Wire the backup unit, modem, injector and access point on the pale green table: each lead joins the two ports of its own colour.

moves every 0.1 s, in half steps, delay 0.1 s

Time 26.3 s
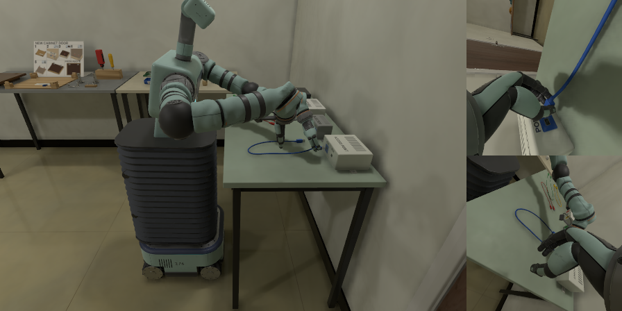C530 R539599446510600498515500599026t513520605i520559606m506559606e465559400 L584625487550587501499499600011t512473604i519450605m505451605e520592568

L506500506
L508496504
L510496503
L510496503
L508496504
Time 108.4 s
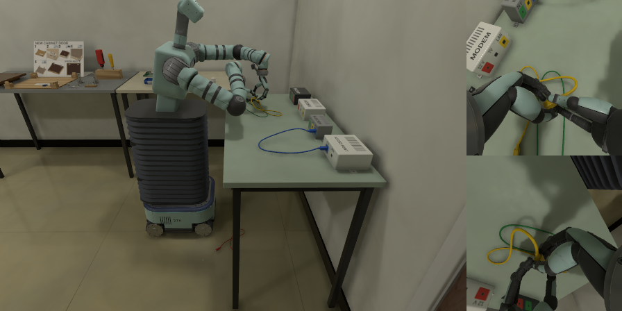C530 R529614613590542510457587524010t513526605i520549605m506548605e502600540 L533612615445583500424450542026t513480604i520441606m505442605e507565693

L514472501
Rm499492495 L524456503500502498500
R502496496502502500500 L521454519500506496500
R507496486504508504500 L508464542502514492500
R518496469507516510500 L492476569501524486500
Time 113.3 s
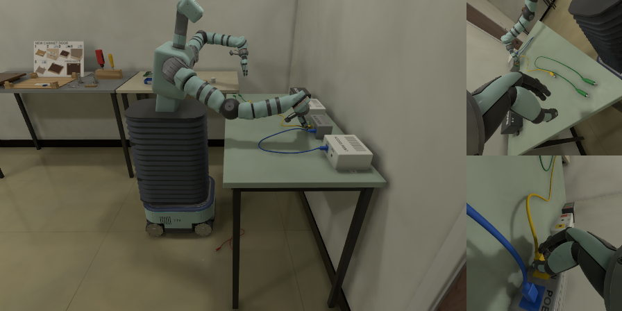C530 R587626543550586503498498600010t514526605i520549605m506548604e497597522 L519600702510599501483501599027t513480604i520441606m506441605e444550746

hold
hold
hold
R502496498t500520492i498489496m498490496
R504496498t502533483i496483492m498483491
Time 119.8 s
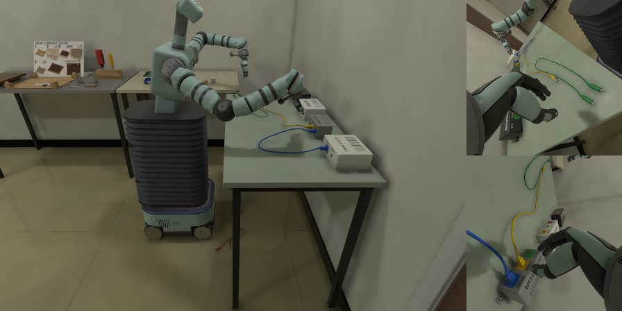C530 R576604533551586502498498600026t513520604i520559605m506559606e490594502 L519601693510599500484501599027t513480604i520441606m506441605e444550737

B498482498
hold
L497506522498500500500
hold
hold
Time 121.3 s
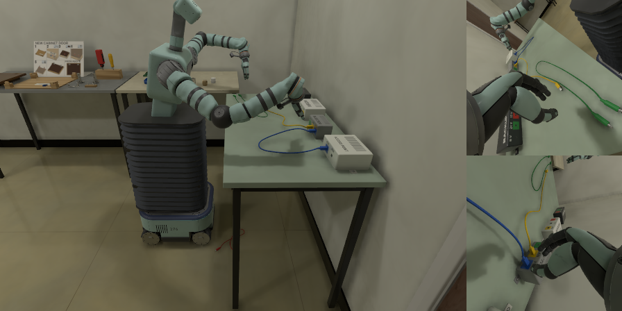C530 R572604521549587502500498600026t513520604i520559605m506559606e488594491 L520601682509600505480497598027t513480604i520441606m506441605e445550727

R400490474501508522500 L508508471525450521500
R390490470501508526500 L510510469521444523500
R386488470502508528500 L510510469515440523500
R386488470502508528500 L510510469509438522500
R390490472502506528500e425468452 L508512471501436518500
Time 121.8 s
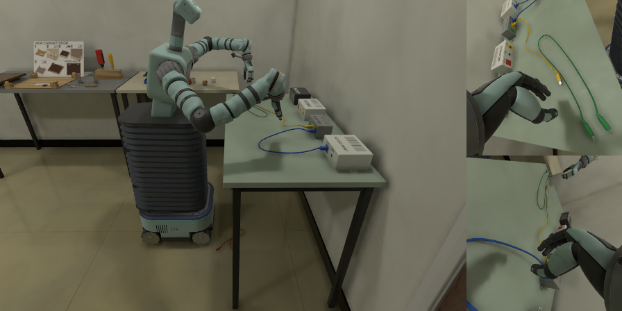C530 R545602514530595498508499600026t513520604i520559605m506559606e470590474 L522604675481596522442471576027t513480604i520441606m506441605e457558726

R396490476501506526500e430470462 L507512474495436510500
R419490481501506520500 L505512476488438503500
R447494487503504514500 L505510478484438495500
R472496494 L505510478481438485500
R490496499500500504500 L503512476481440477500
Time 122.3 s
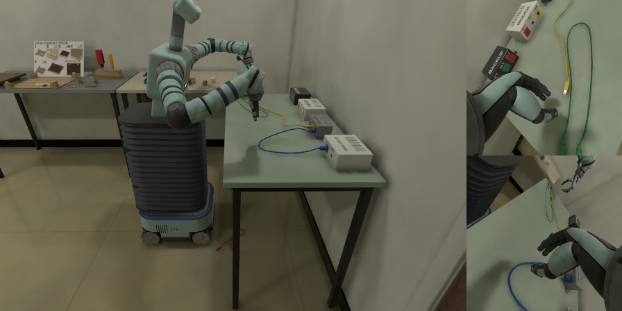C530 R521601508512599498514500599026t513520604i520559605m506559606e452583464 L524608667467594499411469533027t513480604i520441606m506441605e461559724

L501516476484442471500
L499522478488446469500
L499530482490458472500
L499538486495472478500
L500534492497484486500
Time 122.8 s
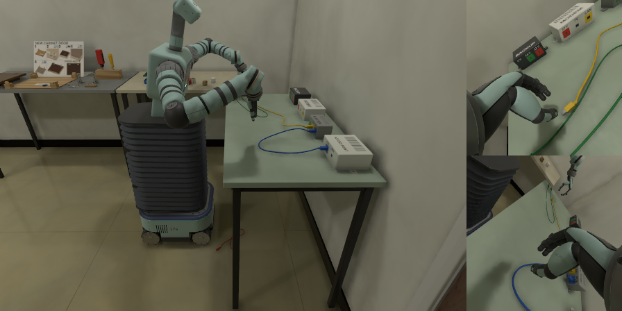C530 R520600508510599499514500599026t513520604i520559605m506559606e451582464 L525614660498597476401494486027t513480604i520441606m506441605e457561726

L498524498
L498512500
hold
hold
hold
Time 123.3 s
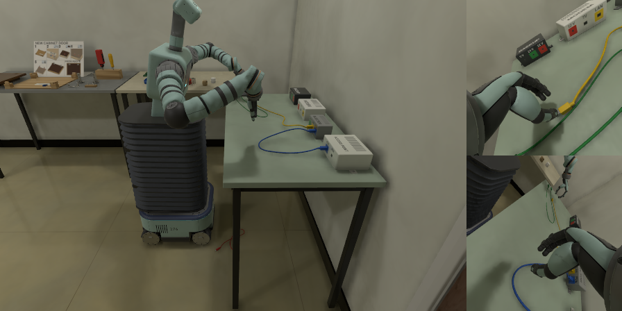C530 R520600508510599499514500599026t513520604i520559605m506559606e451582464 L525621659505597475402500479027t513480604i520441606m506441605e458566726

hold
hold
L500496502
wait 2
L498504498i500501500m500501500
L500512494500498500500t500498500i500502499m500502499
L499522488t501493499i500505499m499504499
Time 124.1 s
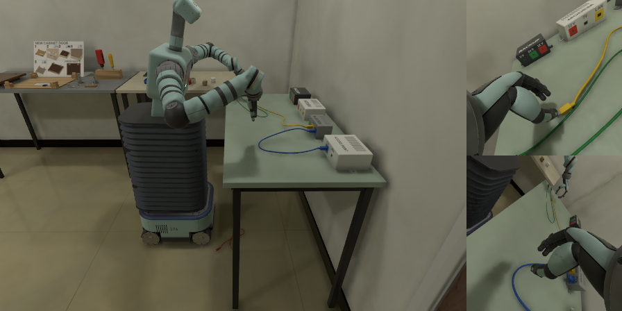C530 R520600508510599499514500599026t513520604i520559605m506559606e451582464 L526621659505597475402500479027t513480604i520441606m506441605e458567726

L499528486t500499500i500501500m500501500
L499528488i500499500
L497526490
L498520496
L498514500
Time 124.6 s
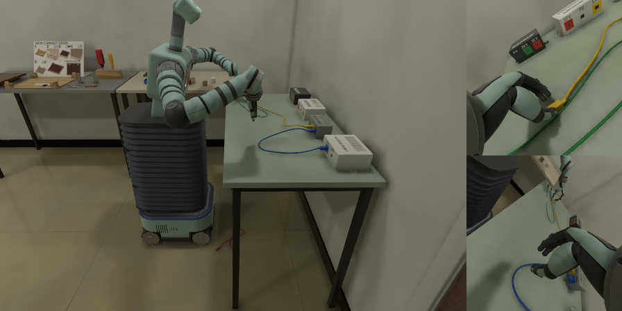C530 R520600508510599499514500599026t513520604i520559605m506559606e451582464 L526629656505597475402500479023t513478604i520443605m506443605e461575724

L498508500
L498504500
hold
hold
Lt500498500i500502500m500503500
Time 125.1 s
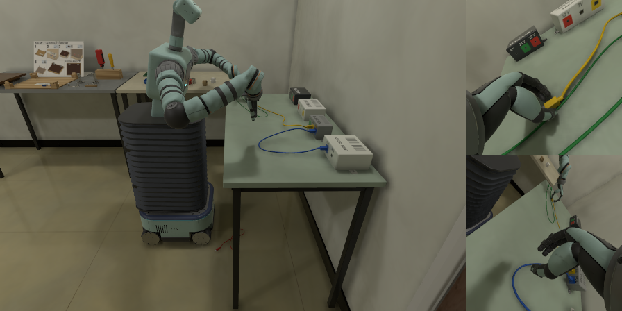C530 R520600508510599499514500599026t513520604i520559605m506559606e451582464 L526632655505597475402500479024t513479604i520443605m506443605e461577724

Lt500496500i500504500m500505500
hold
Lt500496500i500504500m500505500
Lt500497500i500504500m500505500
Lt500497500i500504500m500505500
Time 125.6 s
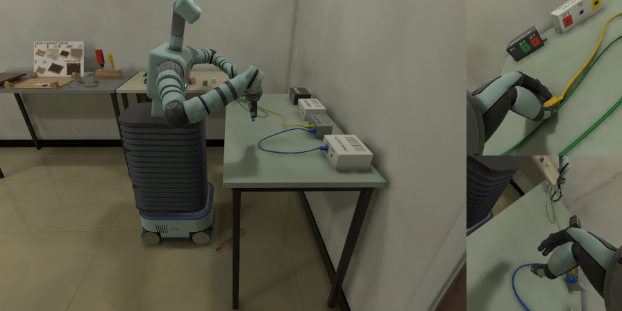C530 R520600508510599499514500599026t513520604i520559605m506559606e451582464 L526632655505597475402500479015t513475604i520447605m506448605e461577724

Lt500497500i500504500m500505500
Lt500501500i500504500m500500499
Li500504500
Lt500499500i501500500m499502499
Lt500491498i500501499m499505499
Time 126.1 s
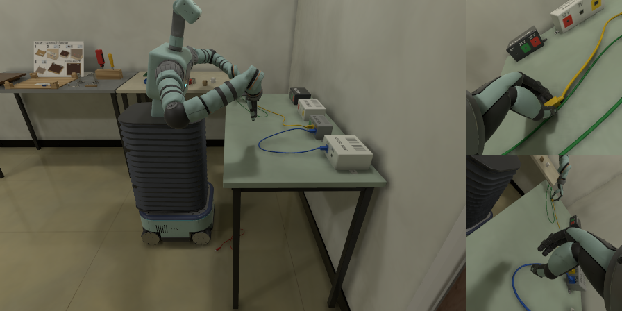C530 R520600508510599499514500599026t513520604i520559605m506559606e451582464 L526632656505597475402500479012t513475604i520452605m506451605e461577724

L498498500t501485496i499504498m499508498
Lt501482494i498507497m500509496
hold
hold
R497498514496496498500t500499500i500501500 L498488500m499509496
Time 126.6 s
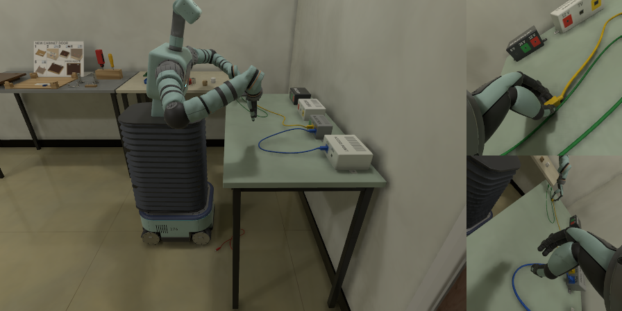C530 R520600508510599499514500599026t513520604i520559605m506559606e451582464 L526632655505597475402500479008t513473604i520452605m506452605e461577724

R496500532488490499500 L498474500
R493500558478482495500 L500454498
R493500585469474492500 L502438494498506504500
R492502603465468490500e586492533 L503440478499516512500
R490504613463466486500e601500548 L508448460497528520500
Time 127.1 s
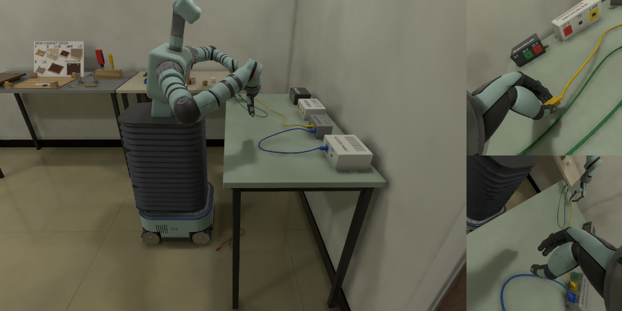C530 R520601522516597481498519598028t512519604i520560605m506559606e459579466 L526621654502597474402497482008t513472604i520452605m506452605e462571724

R491506617463462482500e608498564 L513464441498538528500
R489506617465460482500e609496578 L514476429500544532500
R486504615469460480500e605496590 L514484423504548534500
R486504613473460479500e596496601 L514486423506550534500
R488506613477458479500e584496607 L512486425508546532500
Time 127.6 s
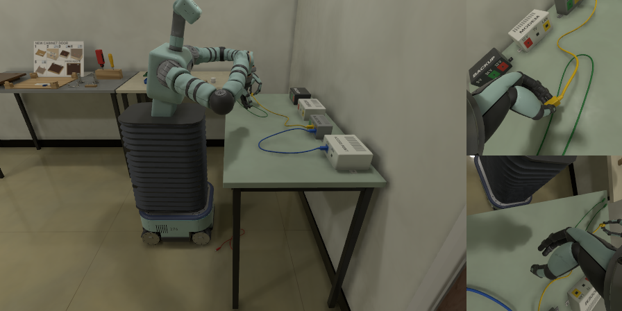C530 R518603553542582460472553580028t512519604i520560605m506559606e488577484 L529614636465592482407469520008t513472604i520452605m506452605e480571714

R488506611479458477500e571498614 L508488431508540528500
R486506611483458477500e557504615 L503490452507530520500
R486504611485458479500e542510614 L502492470505518510500
R486504609487456479500e528520611 L499496486
R488506609491456480500e514530605 L498496496500502500500
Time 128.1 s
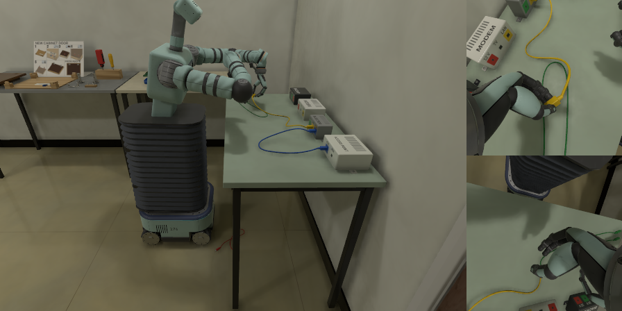C530 R517605584572562468459574553028t512519604i520560605m506559606e507575516 L531612623445584501424450542008t513472604i520452605m506452605e497571696

R488506609493456480500e504540600
R490506605495456482500e493546593
R491506597497458484500e485552581 Lt501485495m498510495
R493504585497462484500e480550567
R493502560499472490500e486528543
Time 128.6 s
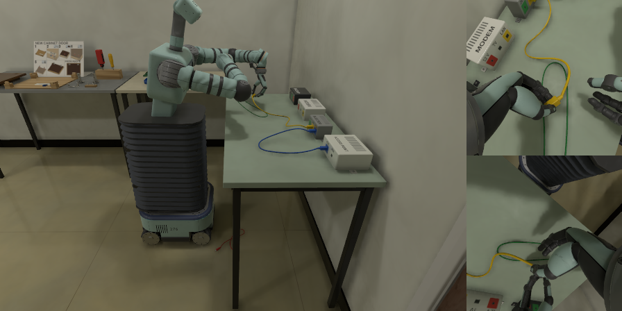C530 R515607614588547497456585530028t512519604i520560605m506559606e508583543 L531612623445584501424450543008t514473604i520452605m505453605e497570695

R494500534502484494500e495506518
R497498514502492496500e498500506
hold
hold
hold
Lt499484495i499506498
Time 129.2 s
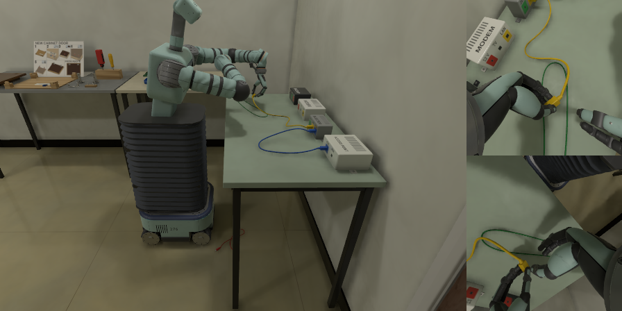C530 R515607621590543507457587525028t512519604i520560605m506559606e506585549 L531612623445584501424450543008t514473604i519451605m504453605e497570695

hold
R498498496
L496496496
R498496496
hold
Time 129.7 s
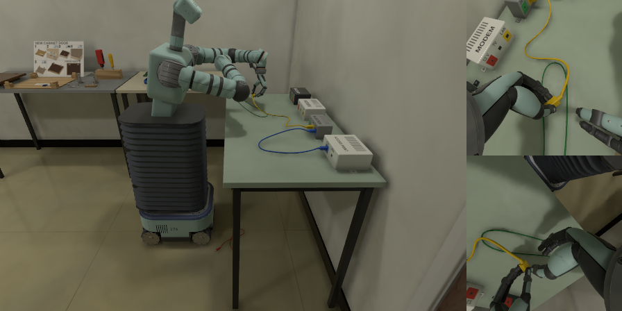C530 R515608621590543507457587525028t512519604i520560605m506559606e506586549 L531612623445584501424450543008t513473605i519451605m504453605e497570695

hold
R504500498500498500500
R512504497500496500500
R522510499500494498500
R530514498500492496500
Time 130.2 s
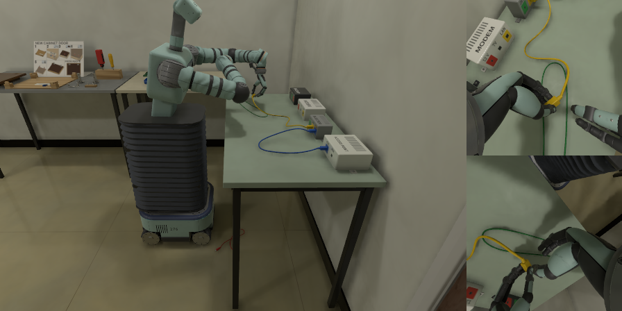C530 R517608621590543508456587524028t512519604i520560605m506559606e506587548 L531612623446584501424450543008t513473605i519451605m504453605e497570695

R532514498502494498500
R530512500502496498500 Lt498484494
R524510501
R516506501500498498500e494518498
R510502499
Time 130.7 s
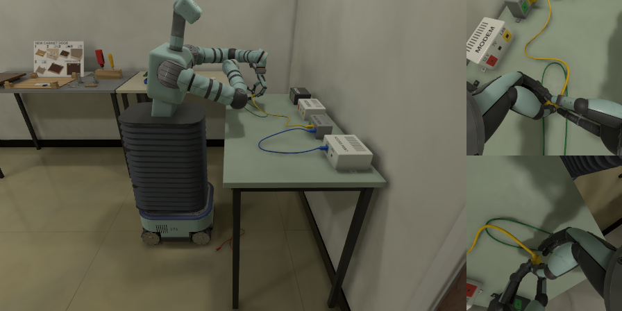C530 R526613621590542512457587522028t512519604i520560605m506559606e504593545 L531612623446584501424450543008t513473604i519451605m504453605e497570695

R506500500
hold
hold
Rt500502500i500497500m500496499
Rt500504500i500495500m500494499
hold
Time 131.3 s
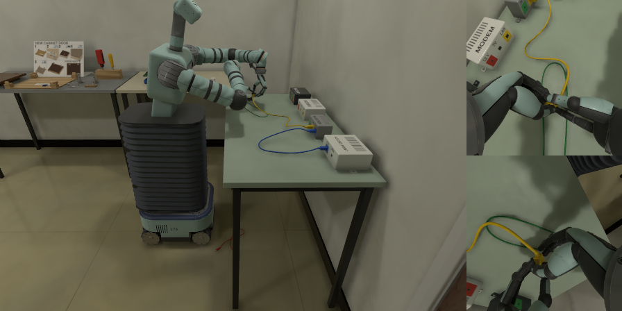C530 R527613622590541513457587522026t512520604i520559605m506558605e503595545 L531612623446584501424450543008t513473604i519451605m504453605e497570695

Rt500504500i500495500m500495500
Rt500503500i500495500m500496500
Rt500503500i500495500m500496500
Rt500503500i499495500m500495500
Rt500503500i499495500
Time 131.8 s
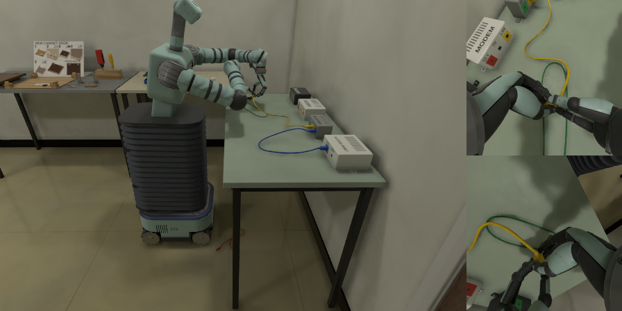C530 R527613621590541513457587522014t513525604i521551605m506551605e503595545 L531612623446584501424450543008t513473604i519451605m504453605e497571695

Rt500501500i499499500m499499500
Rt501508498i499497498m499497498
Rt501514495i499494497m499495496 L498498498
Rt502516495i499493497m500493497
Rt501515495i499492498m500493497
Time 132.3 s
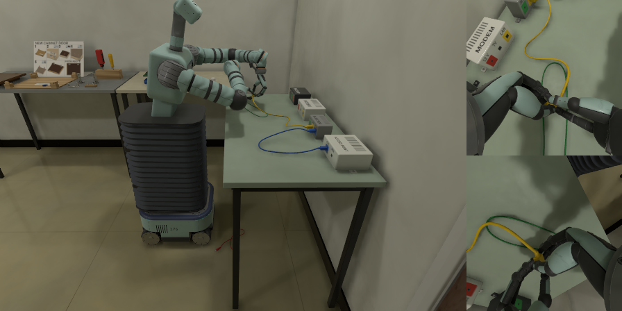C530 R527613621590541513457587522011t513527604i520550605m505549605e503595545 L531612623445584501424450543008t513473604i519452605m504453605e497571695

hold
hold
Lt498484494m501509495
hold
Lt498488496i500505498m500507496
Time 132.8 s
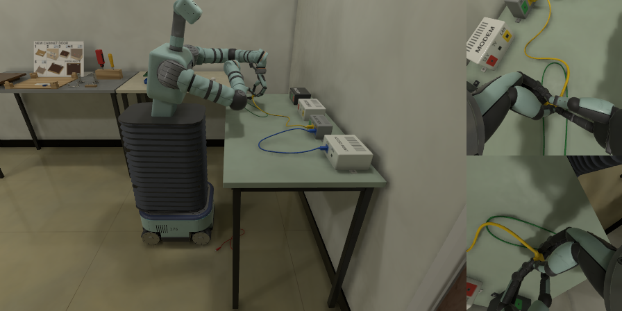C530 R527613621590541513457587522010t513527604i520550605m506549605e503595545 L531612623446584501424450543008t512473604i519452605m505453605e497571695

Lt499496499i500501500m499503499
Lt500501500i500499500m499500500
Lt500501500i499498500m499499500
Lt500501500i500498500m499498500
Lt500502500i500497500m499497500
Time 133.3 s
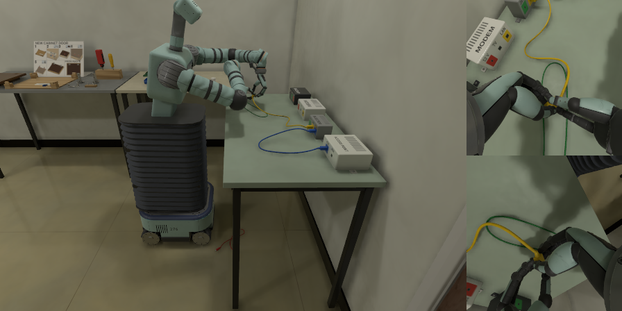C530 R527613622590541513457587522010t512527604i520550605m506549605e503595545 L531612623446584501424450543012t513475605i519450605m504452605e497571695

Lt500505500i500494500m499492500
Lt500507499i500493500m500491500
Lt500504499i500494500m501492500
Lt500501500
L498496498
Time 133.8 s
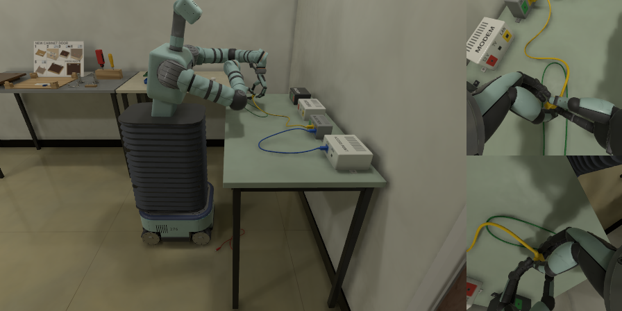C530 R527613622590541513457587522010t512527604i520550605m506549605e503595545 L531612623445584501424450543026t513481604i519443605m504442605e497571695

L504488498m501499500
L510478499m501500500
L518462501i501499500
R500498498 L524452507502504498500
R506496494502506504500 L511458525501516490500
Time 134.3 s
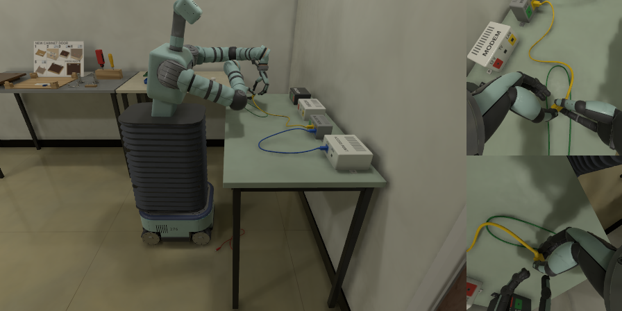C530 R527613622590541513457587522010t512527604i520550605m506549605e503595545 L534606624446584501425450543026t513480605i520442605m505441605e498568694

R513496489504512508500 L495470550499528484500
R527494482507520512500 L476482579497540476500
R541494476511530517500 L464490600496550470500
R548494469515536521500 L458494611494556468500
R554494465519540523500 L456494613492556468500e396520582
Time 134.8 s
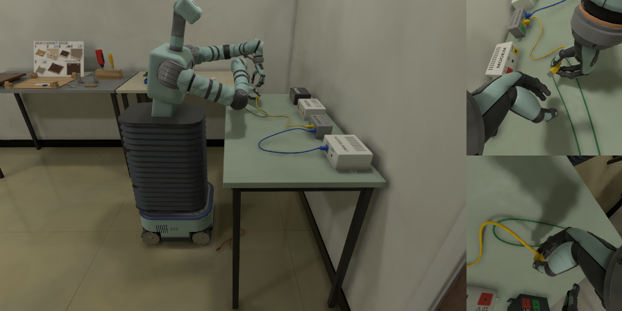C530 R535613617586551499453580537010t512527604i520550605m506549605e504594544 L531601644468594514435467569027t513480605i520441605m506441605e488567707

R558494463523542523500 L456494613488554469500
R558494461527542523500 L456496613484554471500
R558494461531540522500e497512482 L458498609485550475500
R560494461533540520500 L465496596485544477500e409494529
R560494461535542518500 L474496570487532485500
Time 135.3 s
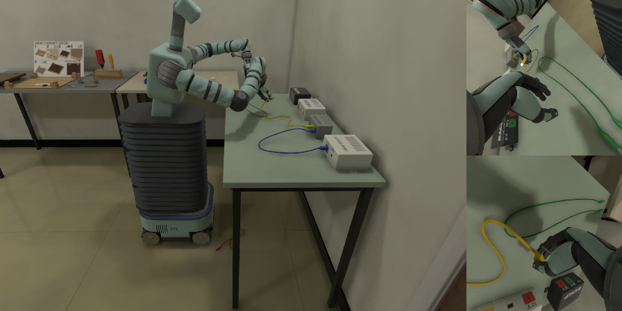C530 R551613606568572485458555572010t512527604i520550605m506549605e504594538 L521600675503600508472493596027t513480605i520441605m506441605e455567727

R560496459539542516500 L482498543492518492500
R558496459545540514500 L491498521496508496500
R558498459547538509500
R556506463540534506500
R552516469534528504500
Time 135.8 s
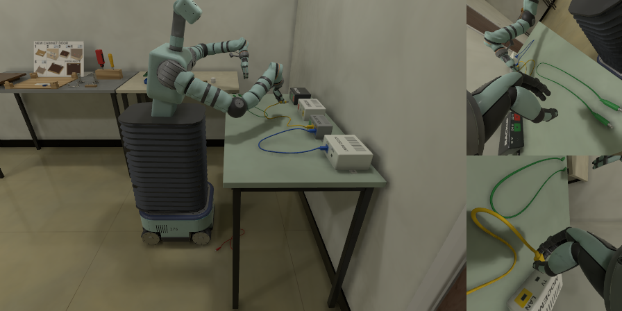C530 R567614596551586493487516598010t512527604i520549605m506549605e502599531 L519600683510599501484500599027t513480605i520441605m506441605e445568729

R545526481524520501500 L496498500
R535532490512510499500
R522526497504504498500
R512514499
hold
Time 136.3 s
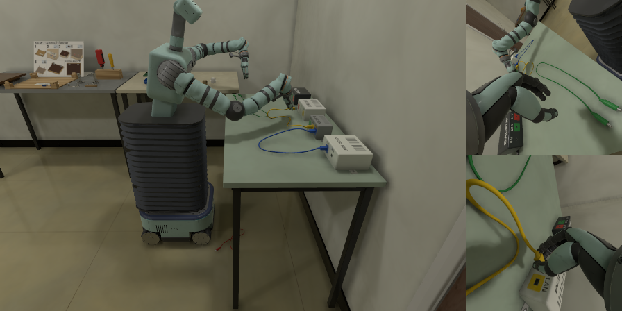C530 R578621593550587500500500600010t512527604i520549605m506549605e500602531 L519601683510599501483500599027t513480605i520441605m506441605e445568729

R498500498
hold
hold
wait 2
R502498498
R508504494502498500500
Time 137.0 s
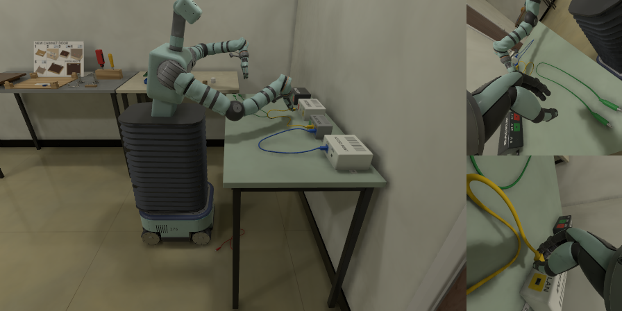C530 R578622592550587500499500600010t512527604i520549605m506549605e500603531 L519601683510599502483500599027t513480605i520441605m506441605e445568729

R513510489504498498500
R519516487504498498500
R517514487502498498500
R514508491502498498500
R512502495
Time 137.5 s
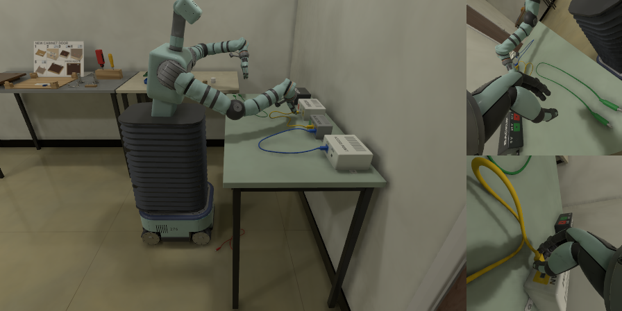C530 R583626590551586503497498600010t512527604i520549605m506549605e500602533 L519601683510599502483500599027t513480605i520441605m506441605e445568729

R510498497
R510496497
R510496497m499492496
R508496496
R508498498
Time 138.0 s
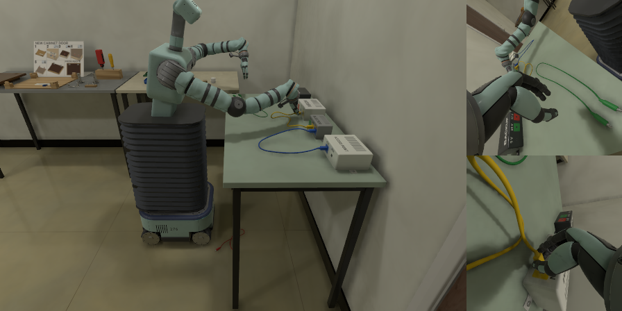C530 R586626590551586504497497600010t514527604i520549605m506549605e502599535 L518600683510599502483500599027t513480605i520441605m506441605e445568729

hold
hold
Rt496514495
hold
hold
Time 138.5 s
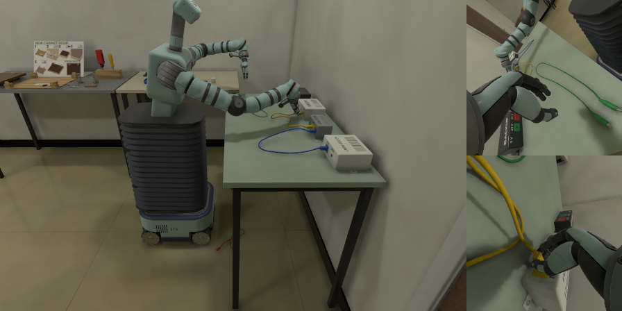C530 R587626590551586504497497600010t516526604i520549605m506549605e502598535 L518601683510599502483500599027t513480605i520441605m506441605e445568729

hold
R498498498
R494498498
R488498499
R480498497
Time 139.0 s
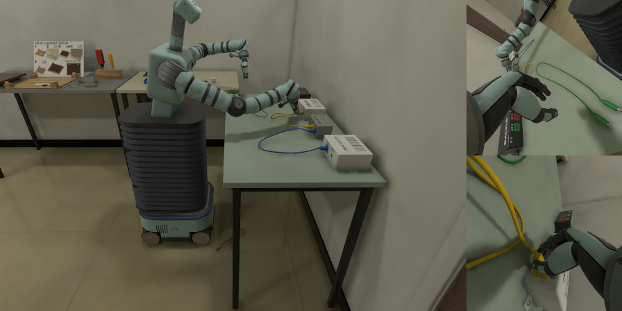C530 R586626590551586504497497600010t513526604i520549605m506549605e502599535 L519601683510599501483500599027t513480605i520441605m506441605e445568729

R474496497
R474496497
R480496499
R488496499
hold
